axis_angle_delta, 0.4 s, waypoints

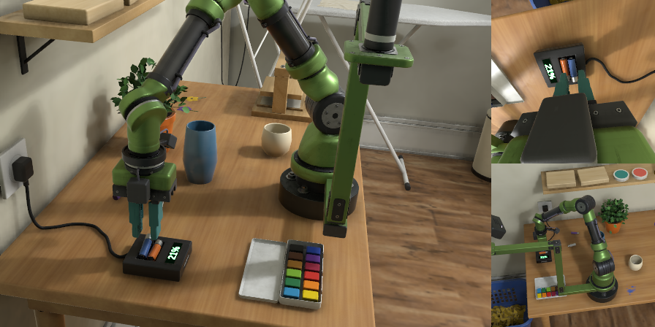R 291 286 65, 0 0 -100, 100 3 0, 21. Camera 36 1024 593, 11 -88 -45, -99 -15 6

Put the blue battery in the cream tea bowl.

position: 0.0 0.0 -0.7; rotation: -0.55 0.09 -0.83 0.3
